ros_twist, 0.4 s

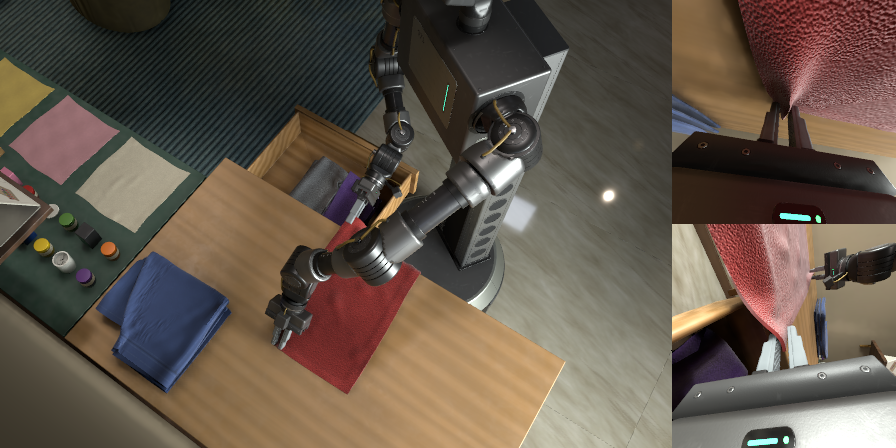R 347 31 816, 78 55 -31, 25 18 95, 12. L 663 296 819, 50 36 -78, -58 82 0, 13. Base. Camera 667 834 2482, -15 -43 -89, -93 37 -3

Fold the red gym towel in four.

right_twist: {linear: {x: -0.004, y: -0.002, z: -0.009}, angular: {x: 0.00, y: 0.00, z: 0.00}}
right_gripper: {position: 0.009}
left_twist: {linear: {x: -0.005, y: 0.008, z: 0.000}, angular: {x: 0.00, y: 0.00, z: 0.00}}
left_gripper: {position: 0.006}
cmd_vel: {linear: {x: 0.000, y: 0.000}, angular: {z: 0.000}}
